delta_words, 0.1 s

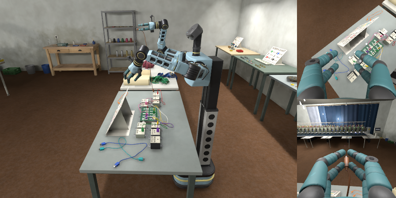R -79 105 1720, -100 9 -2, -2 1 100, 3, tips 19 -9 131, 19 10 131, -19 12 132, -19 -11 132. L -126 383 1135, -40 83 39, 70 0 71, 40, tips 19 28 131, 19 -28 131, -19 -28 131, -19 28 131. Base. Camera 888, -1 43 90, 100 2 0

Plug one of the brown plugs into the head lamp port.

R left 1 near 2 tipaway 0 close 1t500500500i500500500m500464475r500536475 L down 1 near 2 tipaway 0 close 1t500500500m500500500r500500500 B490484475
